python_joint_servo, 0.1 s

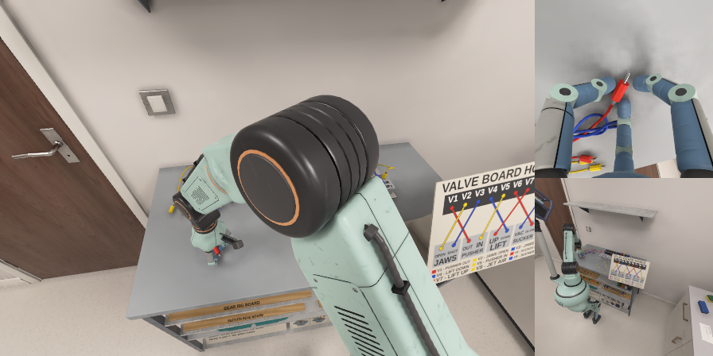R joints -39 34 103 -8 37 -74, 370 324 875, 0 1 -100, -49 87 1, 25, tips 0 -20 147, 18 10 147, -18 11 147. Torso joints 274. Base. Camera 51 201 1523, 67 -7 -73, -10 -99 0
arm.servo_j([-0.689, 0.599, 1.789, -0.139, 0.644, -1.284])
arm.gripper.move(0.025)
arm.move_thumb(0.000, -0.020, 0.147)
arm.move_index(0.018, 0.010, 0.147)
arm.move_middle(-0.018, 0.011, 0.147)
torso.move(0.274)
base.move(0.000, 0.000, 0.000)

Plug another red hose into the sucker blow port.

arm.servo_j([-0.687, 0.608, 1.777, -0.137, 0.646, -1.288])
arm.gripper.move(0.030)
arm.move_thumb(0.000, -0.024, 0.148)
arm.move_index(0.019, 0.011, 0.147)
arm.move_middle(-0.020, 0.011, 0.148)
